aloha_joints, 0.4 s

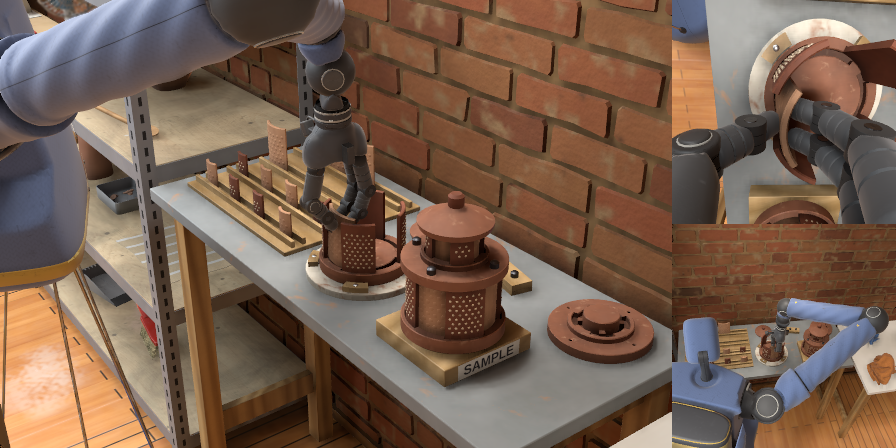R joints 124 43 -120 130 -65 13 153, 597 -184 125, 3 8 -100, 93 36 6, 4, tips 0 -14 176, 15 12 178, -15 13 178. Torso joints 605. Base. Camera 331 -1576 826, 16 88 -45, 98 -20 -3
[2.156, 0.751, -2.097, 2.273, -1.141, 0.225, 2.673, 0.02, 0.000, -0.014, 0.176, 0.015, 0.012, 0.178, -0.015, 0.013, 0.178, 0.605, 0.000, 0.000, 0.000]

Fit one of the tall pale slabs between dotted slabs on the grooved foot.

[2.153, 0.725, -2.099, 2.305, -1.152, 0.159, 2.710, 0.00, 0.000, -0.003, 0.172, 0.015, 0.003, 0.175, -0.015, 0.005, 0.175, 0.605, 0.000, 0.000, 0.000]
